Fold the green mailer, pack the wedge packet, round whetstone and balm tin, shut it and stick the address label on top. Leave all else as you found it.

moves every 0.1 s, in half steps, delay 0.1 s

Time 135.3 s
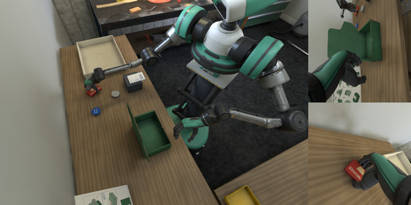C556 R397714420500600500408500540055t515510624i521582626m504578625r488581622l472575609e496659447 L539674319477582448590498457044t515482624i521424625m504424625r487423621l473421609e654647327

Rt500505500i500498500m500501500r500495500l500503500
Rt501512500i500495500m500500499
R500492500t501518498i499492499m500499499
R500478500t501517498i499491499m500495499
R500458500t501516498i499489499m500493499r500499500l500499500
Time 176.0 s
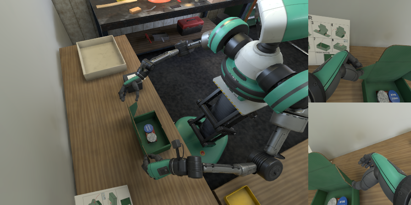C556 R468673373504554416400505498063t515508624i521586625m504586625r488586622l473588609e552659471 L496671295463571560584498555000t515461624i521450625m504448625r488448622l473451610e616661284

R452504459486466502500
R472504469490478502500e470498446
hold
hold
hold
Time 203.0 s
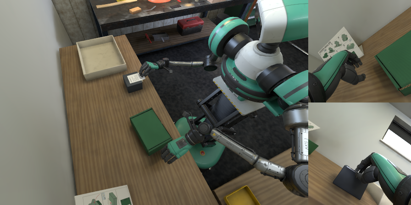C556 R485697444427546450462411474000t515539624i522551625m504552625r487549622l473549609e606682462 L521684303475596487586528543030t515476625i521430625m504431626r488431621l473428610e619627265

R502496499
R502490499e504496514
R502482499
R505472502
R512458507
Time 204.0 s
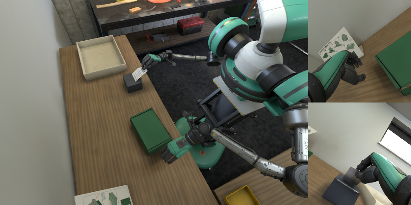C556 R488681447427547450461412474000t515540623i522551625m504551625r488546621l473549609e613677469 L521684303475596487586528543030t515476625i521430625m504431626r488431621l473428610e619627265

R511470508
hold
hold
hold
R506498462 L491498509500516496500t500496500i500502500m500504500r500502500l500502500
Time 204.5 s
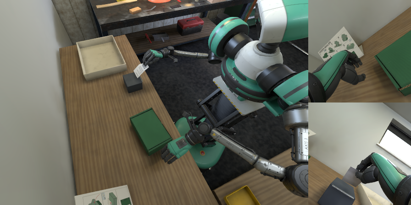C556 R491674448427547450461412474000t515540623i522551625m504551625r488546621l473549609e615675473 L520684303475596487586528543030t515476625i521430625m504431626r488431621l473428610e619627265

R514494422500498500500e515502489 L483496519500530491500t500494500i500505500m500506500r500505500l500505500
R518492398e516502488 L477494522500538491500
R518494398500498500500e513502490 L478492524500538491500i500505500r500504500l500504500
R517494401 L477494522500538491500t501493498i500503499m500503499
R517492401500498500500 L476492525500540491500t500499500i500501500m500500499
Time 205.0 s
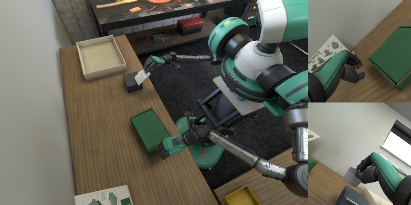C556 R494673429428547449461412473000t515540623i522551625m504551625r488546621l473549609e618675470 L516683308480598493596521519019t515470625i521436625m504437626r488436621l473433610e618625265

R517492401500496500500 L476494525500540491500t500501500
R517492401e489504501 L476492525500538491500
R517494401e483504506 L476494525500538491500
R517494401500498500500e474502510 L477494522499538489500
R517494401 L475492523499538489500
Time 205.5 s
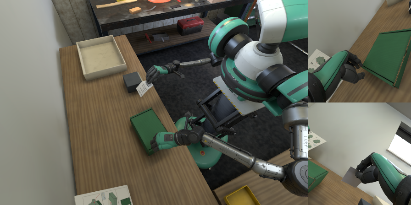C556 R498671404428547448462412473000t515540623i522551625m504551625r488546621l473549609e617676469 L511682314486599499598513486019t515470624i521436625m504437625r488436621l473434610e613621266

R516492404500498500500 L476492525500538491500
R516494404500498500500 L476494525500538491500
R518494403500496500500 L476494525500538491500
R517496401e418504504 L476494525499538489500
R515494402e428514479 L476496525499538489500
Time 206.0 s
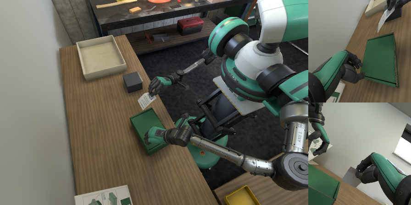C556 R502670379429547447462412472000t515540623i522551625m504551625r488546621l473549609e603677473 L505681320495600502589505455019t515470624i521436625m504437625r488436621l473434610e604618270

R515492402500498500500e442520457 L478496524500538491500
R517492401e453524443 L480496523500536491500
R517492401500496500500e462524434 L487494515500524496500
R516498408e474522431 L495498509501512497500
R508524438e504518443 L500498500500502500500
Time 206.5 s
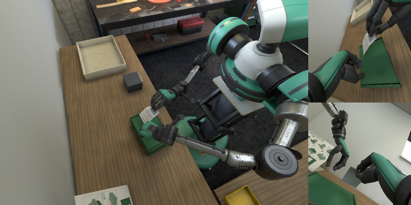C556 R505669354430547446463412472000t515540623i522551625m504551625r488546621l473549609e588682462 L501680325502600502574500433019t515470624i521436625m504437625r488436621l473434610e594620277

R502554472e538516458 L500500504
R503570496 L486508527
R508566507 L470516554e463502533
R511558508 L461522567e453504545
R509552509 L462524565e456508547
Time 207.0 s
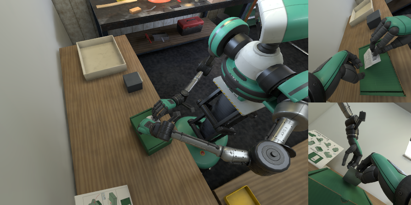C556 R506680349430547445463412472000t515540623i522551625m504551625r488546621l473549609e595685452 L498681330503600502574500432019t515470624i521436625m504437625r488436621l473434610e590621281

R508544507 L474538548e468518540
R507536506 L484546527e480522527
R505522502 L495550509
L501542502499500498500
L503532496496500497500
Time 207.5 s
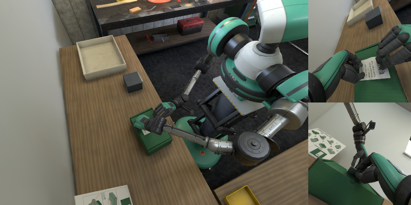C556 R508690350431547445463412472000t515540623i522551625m504551625r488546621l473549609e592684457 L492692341503600502574499433019t515470624i521436625m504437625r488436621l473434610e583625289

L504526498496500497500
L503518496m500500501
hold
hold
Rt500507498i499495498m500498499 Lt500499500i500499501m499498502
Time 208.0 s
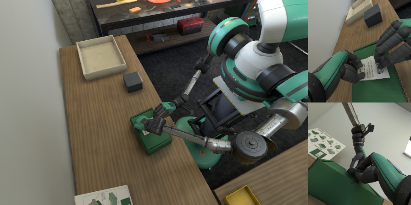C556 R508690350430547445463411472000t516540623i522551625m504550625r488546621l473549609e592684457 L492694341503600501574498433018t515470624i521437625m504438624r488436621l473434610e582627291

Rt501500500i500499500m500499500
Rt500499500i500501500m500501500r500501500l500501500
Rt500498500i500502500m500502500r500502500l500502500 Li500498501m500497502
Rt500498500i500503500m500503500r500503500l500503500
Rt500497500i500503500m500504500r500504500l500504500 Lm500496502
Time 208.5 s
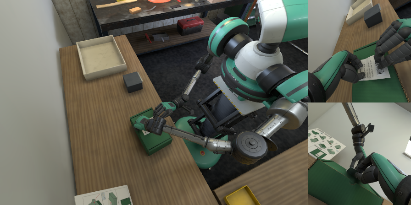C556 R508690350430547445463412472000t516538624i522552625m504552625r488547620l473550609e592684457 L492694341503600501574499432017t515470624i521438625m504438625r488436621l473434610e582627291

Rt500492500i500509500m500510500r500508500l500511500 Li500497501
Rt500491500r500512501
Rt499491500r500512501l500506500 Lm500495503
Rt499493500l500506500
hold
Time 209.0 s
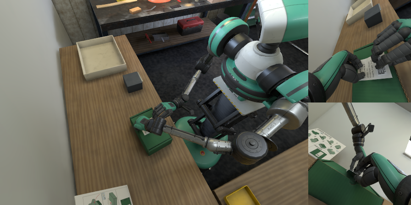C556 R508690350430547445463411472019t516527624i522562625m504562625r488560621l473561609e592684457 L492694341503600501574499432017t515469624i521438625m504438625r488436621l473434610e582627290

Rt499498500 Li501497501
Rt499500500 Lm500495503
Rt499501500 Li500496501m500494503
Rt499502500
Rt499502500 Lm499494503
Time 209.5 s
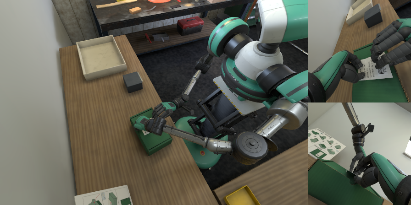C556 R509690350430547445463411472022t515525624i522562625m504562625r488563621l473565609e592684457 L492694341503600501574499432017t515469624i521437625m504438625r488436621l473434610e582627290

R504500503t499502500
R512500507t499502500 Lm499494503
R525498515t499502500
R538496520t501502500 Lm500493503
R547494529t501502500 L505518496
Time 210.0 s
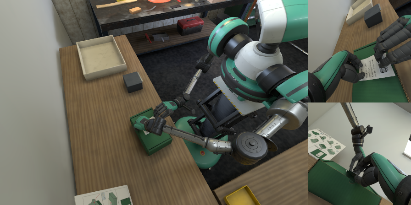C556 R511690352430547445463411472019t513528624i522562625m504562625r488563621l473565609e593683459 L492694341503600501574499432017t515469624i521437625m504438625r488436621l473434610e582627290

R549492539t501502500 Lm500493503
R551486556t501503500 Lm500493503
R552478577 Li501497500
R555472591 L502512499
R555468598 L500502500502500499500
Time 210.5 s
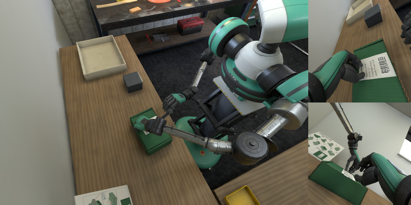C556 R525686366430547445463412471016t515531624i522562625m504562625r488563621l473565609e602677473 L492694340503600501574499433018t515469624i521436625m504437625r488436621l473434610e582627290

R542474575 L502490504503500501500
R523486538 L508480507i499501500
L519478513i499503500m500498501
L533488518m500504498
R500500500 L535502519m500506498e514488482
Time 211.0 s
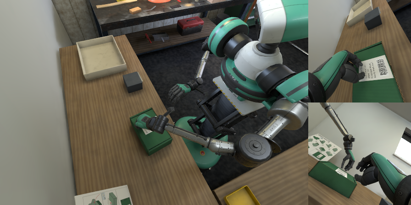C556 R532681378431547445463412471016t515532624i522562625m504562625r488563621l473565609e605665489 L495691342502600502574500433021t515469624i521435626m504431628r488436621l473434610e584625288

L526514517m500505498e509494491
L514524507499500498500e502502499
L509534500498500496500
L505530497496500495500
hold
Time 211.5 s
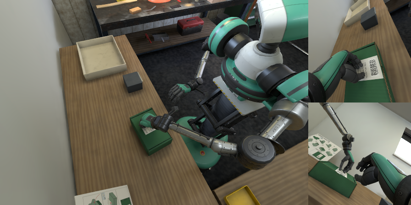C556 R532681378430546445463411471016t515532624i522562625m504562625r488563621l473565609e605665489 L499694345503600502574499433017t515469624i521437625m504438625r488436621l473434610e585625286

L505514496498500496500
L503500496502502499500
L504488500503502501500m500499501
L510478506
L520476515
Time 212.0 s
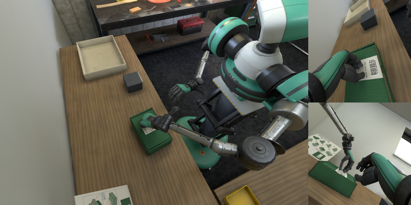C556 R532682378430547445463412471016t515532624i522562625m504562625r488563621l473565609e605665489 L500693345502600502574500432018t515469624i521436626m504436626r488436621l473434610e586625286

L534486519
L536502520
L525514515e506494493
L514524507499500498500
L506530499498500496500
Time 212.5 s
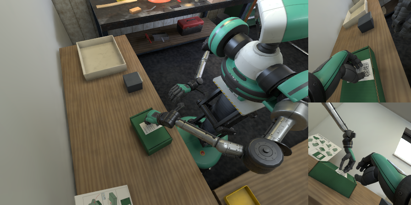C556 R532681378430546445463411471016t515532624i522562625m504562625r488563621l473565609e605665489 L506692349502600502574500432018t515469624i521436626m504436626r488436621l473434610e588622283

L505528497497500495500
L505520496
L505516497
L504510500499500498500
L494506505500500500500
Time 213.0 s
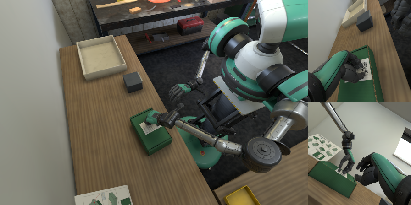C556 R532681378430546445463411472016t515532624i522562625m504562625r488563621l473565609e605665489 L507694349503600501574498432017t515469624i521437625m504437625r488436621l473434610e587623283

L478506510
L460506504m500497501
L446506488
L440506471m500497502
L440506462i501498500m500497502
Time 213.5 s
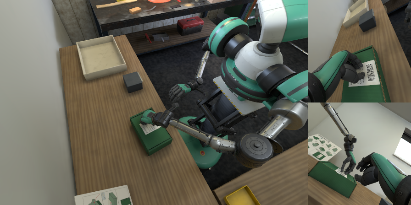C556 R532681378430546445463411472016t515532624i522562625m504562625r488563621l473565609e605665489 L499694349503600502574499432017t515470624i521438625m504438624r488436621l473434610e584625287

L454508455t499500500i501497500m500496502
L482508449e500504500
L512510455m500495502
L537510471i499500501m500496502
R499500498 L554510497t500501500i499501500
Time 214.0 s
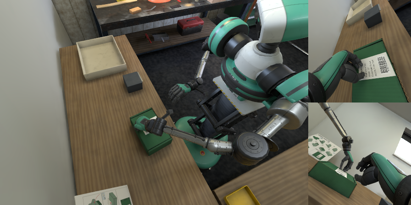C556 R532681378430546445463411472016t515532624i522562625m504562625r488563621l473565609e605665489 L493694340502600502573500432019t515469624i522435625m504434625r488436621l473434610e583627290

L563510516
L566510531m500500501
L564510536m500500501e520484477
L551498529m500500501
L529476515501500497500
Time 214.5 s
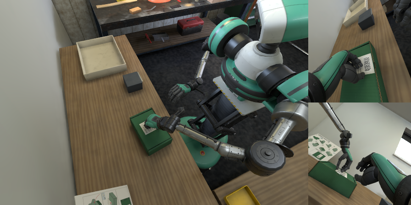C556 R532681378430546445463411471016t515532624i522562625m504562625r488563621l473565609e605665489 L508694345502600501574499432019t515470624i521436625m504436625r488436621l473434610e590624281

L518456496502500499500m500500501
L523444474m500501499
L538448453
L549452439m500501499
L555458434502500499500e572480455
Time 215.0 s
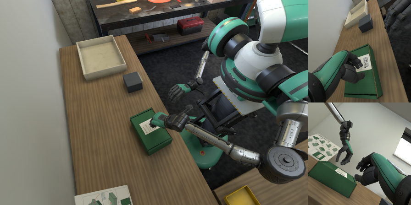C556 R532681378430547445463411471016t515532624i522562625m504562625r488563621l473565609e605665489 L515684339502600502574500432019t515470624i521436625m504436625r488436621l473434610e597619275

L555458434e572478461
L544468448
L522482472
L507498492
hold
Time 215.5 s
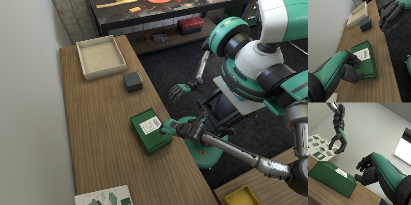C556 R532681378430546445463411471016t515532624i522562625m504562625r488563621l473565609e605664489 L525676328502600503574500432019t515470624i521436625m504436625r488436621l473434610e612615266

hold
hold
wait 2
L501498502
hold
R502498499
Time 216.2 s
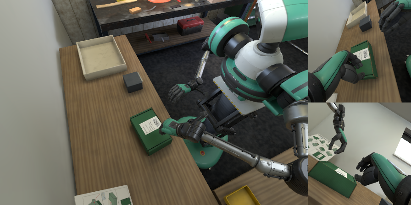C556 R532681378430547445463411471016t515532624i522562625m504562625r488563621l473565609e605664489 L525676328503600503574500432019t515470624i521436625m504436625r488436621l473434610e611615267

L502500499
hold
Rt500497500i499503500m500503500r500503500l500503500 L496502506
Rt500491500i499509500m500509500r500509500l500508500 L475514536
Rt500486500i500514500m500514500r500511500l500512500 L454526571
